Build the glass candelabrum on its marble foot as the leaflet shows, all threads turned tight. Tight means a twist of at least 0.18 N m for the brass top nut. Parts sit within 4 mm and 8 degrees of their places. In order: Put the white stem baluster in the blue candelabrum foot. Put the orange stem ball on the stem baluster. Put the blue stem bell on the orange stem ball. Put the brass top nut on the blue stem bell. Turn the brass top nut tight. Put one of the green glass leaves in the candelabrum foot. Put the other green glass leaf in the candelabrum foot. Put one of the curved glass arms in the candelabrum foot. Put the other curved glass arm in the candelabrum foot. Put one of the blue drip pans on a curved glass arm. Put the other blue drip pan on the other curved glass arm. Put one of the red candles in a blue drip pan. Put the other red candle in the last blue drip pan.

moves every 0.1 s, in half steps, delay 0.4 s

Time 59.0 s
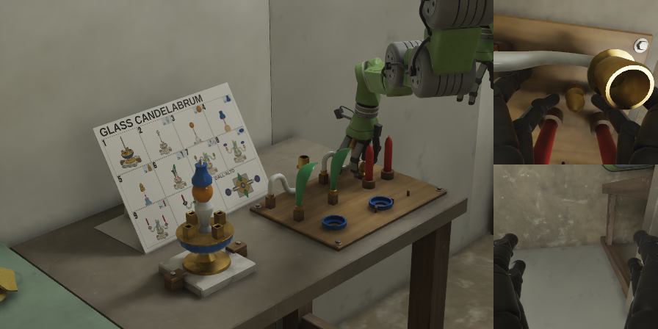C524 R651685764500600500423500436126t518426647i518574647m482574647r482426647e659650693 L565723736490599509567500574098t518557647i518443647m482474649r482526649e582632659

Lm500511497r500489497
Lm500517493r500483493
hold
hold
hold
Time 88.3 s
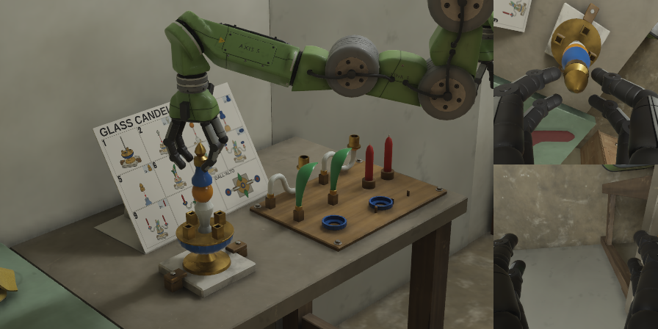C524 R650685764500600500423500436126t518426647i518574647m482574647r482426647e659648692 L470667622500600500597500475034t518525646i518475646m482475646r482524647e545617609

L515500512500382500500e508504506
L512500515502384499500e504500505
L506498513502404499500e502494506
L503498509500430500500e499492504
L502498506500462500500
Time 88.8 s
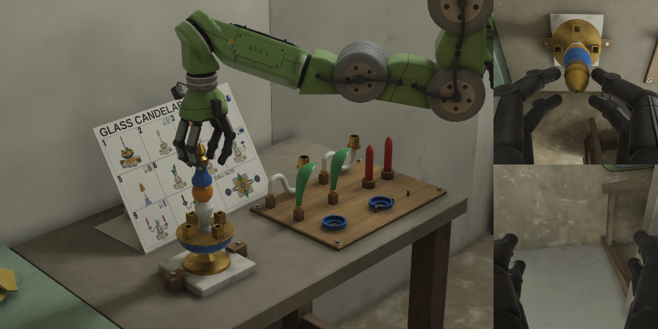C524 R650685764500600500423500436126t518426647i518574647m482574647r482426647e659647692 L474667623500600500567500574034t518525646i518475646m482475646r482524647e549620609

hold
hold
hold
L501498497500500500500t500495500i500504500m500505500r500495500
hold
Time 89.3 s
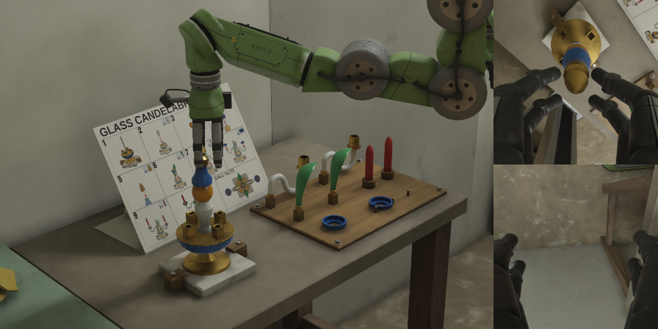C524 R650685764500600500423500436126t518426647i518574647m482574647r482426647e659647692 L476667626500600500499500600034t518525646i518475646m482475646r482524647e550619610

Lt500495500i500504500m500505500r500495500
Lt500498500i500504500m500505500r500495500
Lt500501500i500504500m500504500
Lt500499500i500501500m500501500r500499500
Lt500494498i500506498m500505498r500495498
Lt500489497i500511496m500510496r500489496
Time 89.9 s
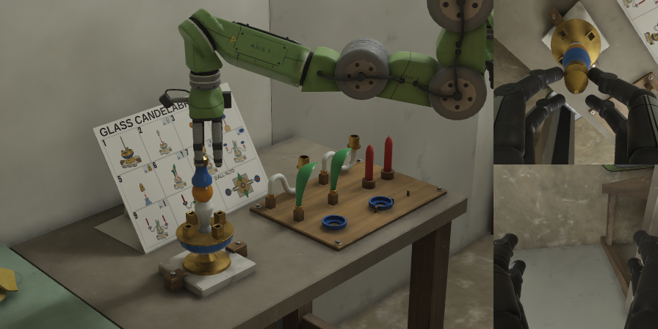C524 R650685764500600500423500436126t518426647i518574647m482574647r482426647e659647692 L476667626500600500499500600026t518520647i518479646m482480647r482520647e550619610

Lt500488496i500514495m500513495r500487495
Lm500509496r500491496
L502498495500516500500t500489496i500515495m500506498r500495498
L501498491500544500500m500504499
L499498485500574500500
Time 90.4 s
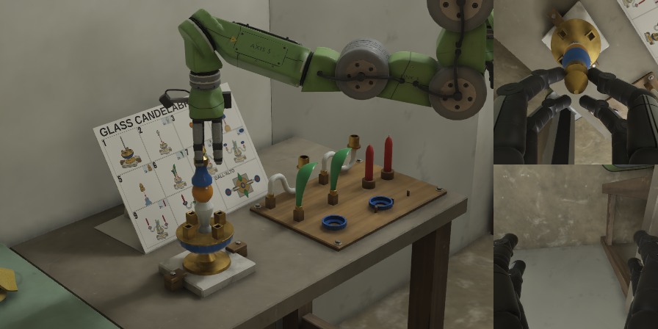C524 R650685764500600500423500436126t518426647i518574647m482574647r482426647e659647692 L476667626500600500499500600022t518519646i518481646m482490644r482510644e550619610

L496498482501598502500
Re501498502 L494498483501612502500e489526498
L490498484500618500500
L485498488500620500500
L484498491500620500500
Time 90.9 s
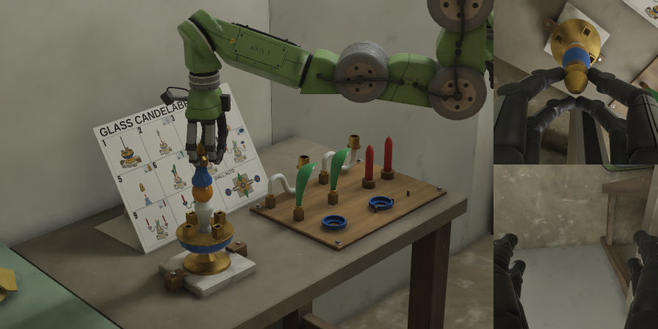C524 R650685764500600500423500436126t518426647i518574647m482574647r482426647e659647692 L475667624500600500537500593022t519519646i518481646m482494643r482507643e549620610

L483498495500620500500e482506502
L483498500500620500500
L484498501501620502500e484498503
Re500496500 L485498505501620502500e485500505
Re500494500 L488498508500618500500e486502507
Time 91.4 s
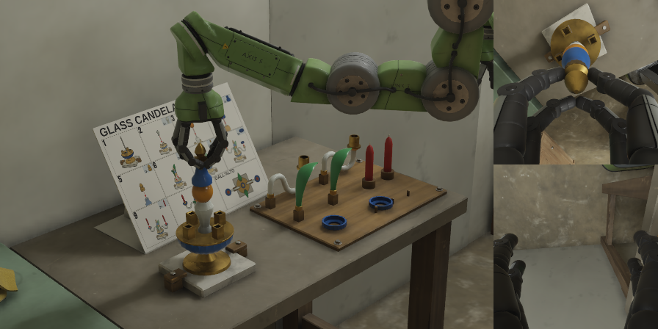C524 R650685764500600500423500436126t518426647i518574647m482574647r482426647e659647692 L472667622500600500599499512022t519519647i518481646m482494643r482507643e545625609

L489498512500618500500e486502509
Re500498500 L493498515501620502500e491502510
Re500496500 L497498516501620502500e494502508
L501498516500620500500e497500510
L506498517500620500500e499500509
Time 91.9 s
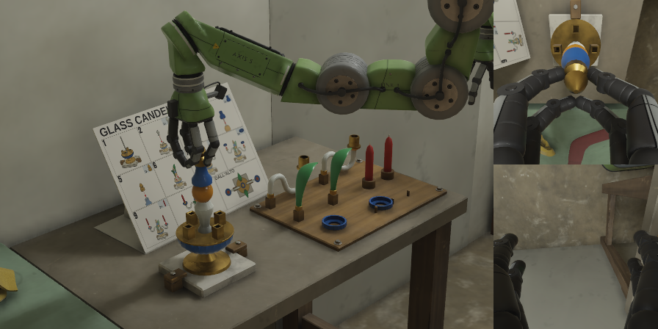C524 R650685764500600500423500436126t518426647i518574647m482574647r482426647e659646691 L468667624501600500557500418022t519519646i518481646m482494643r482507643e541625610

L510500516500620500500e505502507
L513498512500620500500e508502506
L516498509500618500500e510500505
L517498507500620500500e513500502
L520498504500620500500e515500501
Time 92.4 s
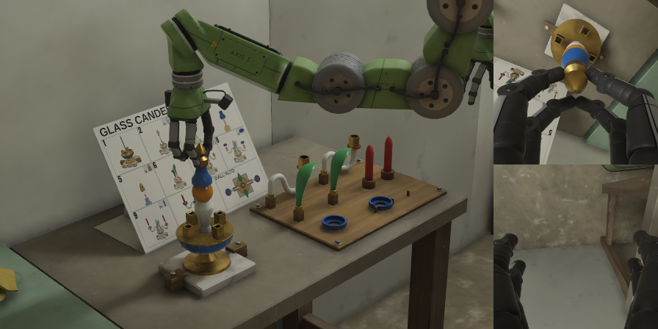C524 R650685764500600500423500436126t518426647i518574647m482574647r482426647e659646691 L468667629500600500444500417022t519518646i518481646m482494643r482507643e540626612

L521498499500620500500e516498499
L520498495500620500500e516498497
L518498492500620500500e513506495
L516498490500606500500
L511498490500582500500
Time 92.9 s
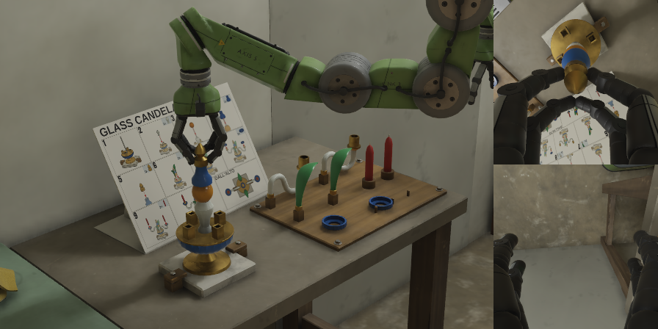C524 R650685764500600500423500436126t518426647i518574647m482574647r482426647e659645691 L471667631500600500400500499022t519519646i518481646m482494643r482507643e543626613

L508498493500552500500
L505498496500524500500
hold
hold
L502498499500496500500t500492497i500512496m500503499r500497499
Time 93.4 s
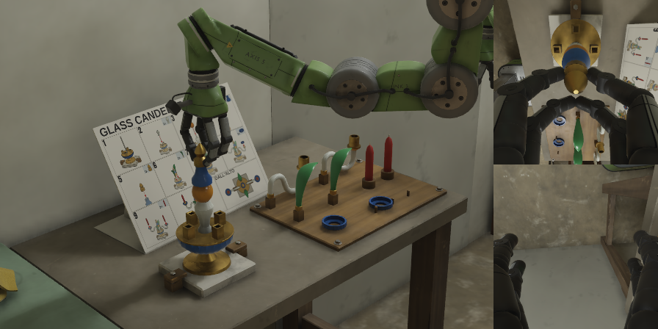C524 R650685764500600500423500436126t518426647i518574647m482574647r482426647e659645691 L475668629500600500438500578022t519518646i518481646m482494643r482507643e546628612

L502498499500490500500t500497499i500504499m500501500r500499500
L499498503500470500500t500501500i500499500m500499500r500501500
L495498504500446500500t500501500m500499500r500501500
L491498505500416500500t500501500i500498500m500498500r500502500
L487498506500392500500t500502500i500498500m500497500r500503500
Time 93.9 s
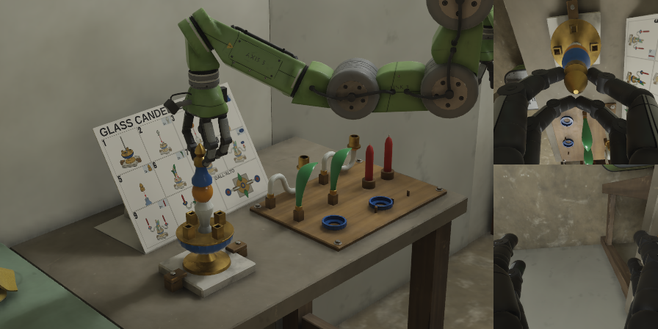C524 R650685764500600500423500436126t518426647i518574647m482574647r482426647e659645691 L475668629500600500441500581022t519519646i518481646m482494643r482507643e546629612

L485498505501382502500t500505500i500494500m500491501r500508501
L484500501501380502500m500487502r500512502
L484498497500380500500t500502500i500498500m500488503r500512503
L485498493500380500500m500492502r500509502
L487498488500380500500m500495502
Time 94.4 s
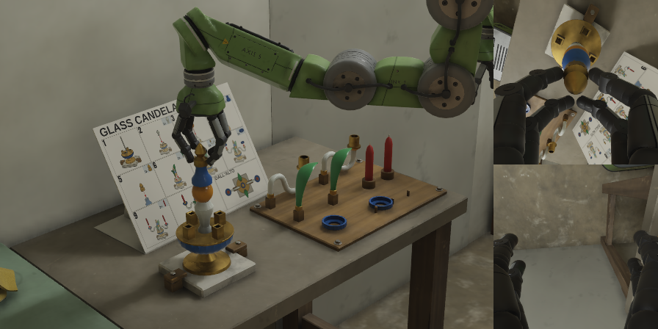C524 R650685764500600500423500436126t518426647i518574647m482574647r482426647e659645691 L472667630501600500403501525028t518522647i518478647m482491643r482510643e545624612

L488498485501380502500i500501500m500497501r500503501
L492498484501382502500e494494496
L496498482500380500500e494500496
L500498481500380500500e498502494
L504498480500380500500e502502493
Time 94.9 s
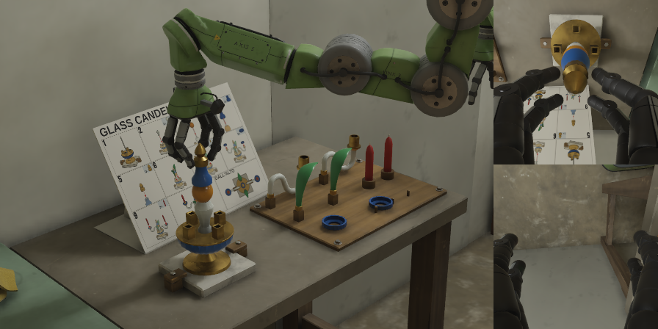C524 R650685764500600500423500436126t518426647i518574647m482574647r482426647e659645691 L468668629501600500433500425035t518525647i518475647m482477647r482523646e542617612

L509500482500380500500e506502494
L511498483500380500500e508504493
L514498485500380500500e511504494
L517498488500380500500e513508495
L518498492500380500500e514508497
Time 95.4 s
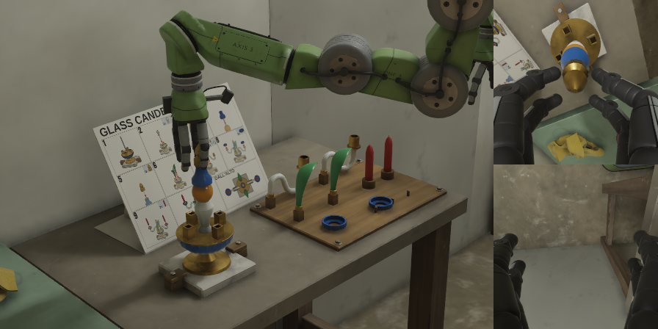C524 R650685764500600500423500436126t518426647i518574647m482574647r482426647e659645691 L467668624500600500535500406034t518525647i518475647m482476647r482525647e542616610

L520498495500380500500e516510497
L521498499500380500500e515510499
L520498504500380500500e513510502
L520500508500380500500e511508502
L517498511500380500500e510506503
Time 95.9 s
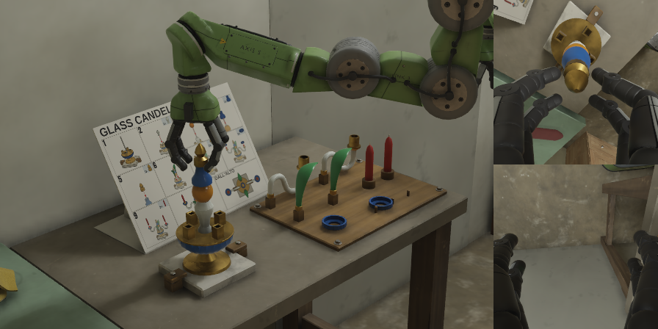C524 R650685764500600500423500436126t518426647i518574647m482574647r482426647e659645691 L471668621500600500599500488034t518525647i518475647m482476647r482525647e545618609

Re501498502 L513498514500380500500e506506504
L510500516502384499500e504502505
L506500513500404500500e501494504
L503500508500430500500
L501498504500462500500
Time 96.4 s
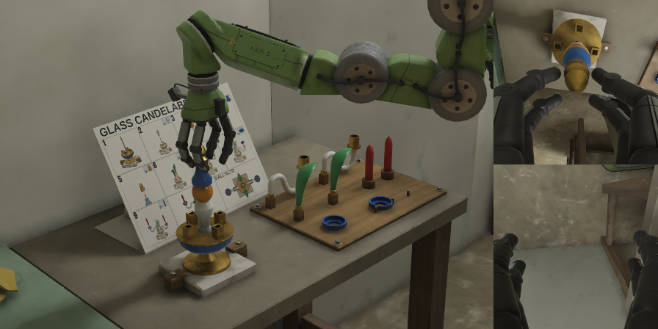C524 R650685764500600500423500436126t518426647i518574647m482574647r482426647e659646691 L475667623500600500556500583034t518525647i518475647m482476647r482525647e549620609

hold
hold
hold
Lt500494500i500505500m500506500r500495500
hold
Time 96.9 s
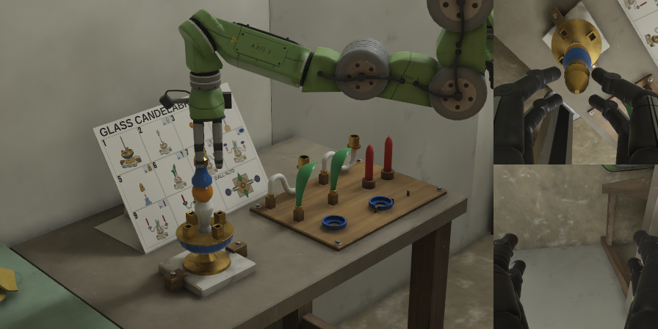C524 R650685764500600500423500436126t518426647i518574647m482574647r482426647e659645691 L476667626500600500495500600034t518525647i518475647m482476647r482525647e550619610

Lt500494500i500505500m500506500r500495500
Lt500499500i500505500m500505500r500495500
Lt500496499i500504499m500504499r500496499
Lt500492497i500509497m500508497r500492497
Lt500488496i500514495m500512495r500488495
Li500514494m500511495
